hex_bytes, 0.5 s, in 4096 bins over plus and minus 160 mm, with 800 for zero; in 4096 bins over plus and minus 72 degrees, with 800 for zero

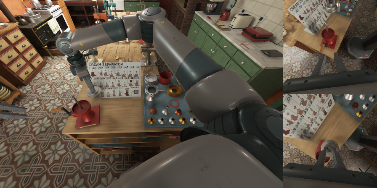R -285 460 419, 1 100 -1, 50 -1 -86, 26. L -581 468 260, 40 86 30, 60 0 -80, 36. Base. Head -32 50. Camera 1599, 0 77 63, 100 0 0

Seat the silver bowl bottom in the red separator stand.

39F633768801803636FFF800800800800800800B87800800800800800
